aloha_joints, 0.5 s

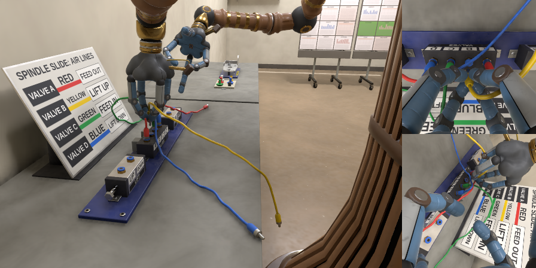R joints 83 47 -97 106 96 -66 8, 599 -190 228, 15 82 -55, 97 -2 24, 27, tips 0 -23 163, 144 0 159, 0 24 162, -144 0 160. L joints 28 65 -101 95 59 -80 27, 649 24 125, 8 0 -100, -71 70 -6, 7, tips 0 13 178, 13 -4 178, -5 -13 178, -14 2 178. Torso joints 555. Base. Camera 359 855 414, 15 -91 -38, -99 -16 0
[0.496, 1.137, -1.770, 1.654, 1.036, -1.399, 0.468, 0.03, 0.000, 0.013, 0.178, 0.013, -0.004, 0.178, -0.005, -0.013, 0.178, -0.014, 0.002, 0.178, 1.450, 0.816, -1.694, 1.849, 1.675, -1.149, 0.143, 0.14, 0.000, -0.023, 0.163, 0.144, 0.000, 0.159, 0.000, 0.024, 0.162, -0.144, 0.000, 0.160, 0.555, 0.000, 0.000, 0.000]

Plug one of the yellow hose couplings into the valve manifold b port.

[0.496, 1.136, -1.770, 1.653, 1.037, -1.399, 0.467, 0.00, 0.000, -0.017, 0.155, -0.030, 0.000, 0.140, 0.001, 0.029, 0.142, 0.029, 0.000, 0.141, 1.450, 0.816, -1.694, 1.849, 1.675, -1.149, 0.143, 0.14, 0.000, -0.023, 0.163, 0.146, 0.000, 0.157, 0.000, 0.024, 0.162, -0.147, 0.000, 0.156, 0.555, 0.000, 0.000, 0.000]
